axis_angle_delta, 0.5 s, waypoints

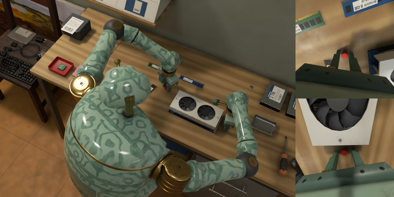R 576 -174 21, 0 0 -100, 87 50 0, 41. L 523 175 16, -1 0 -100, -19 -98 1, 27. Base. Camera -265 -467 1419, 40 39 -83, 73 -69 2

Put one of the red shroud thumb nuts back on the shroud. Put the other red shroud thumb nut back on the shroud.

right position: -0.1 0.0 -0.5; rotation: 0.96 -0.28 -0.08 0.1; gripper: 1.1
left position: 0.0 0.0 0.1; rotation: -0.06 -0.96 -0.27 0.1; gripper: 1.1
base: 0.0 0.0 0.0
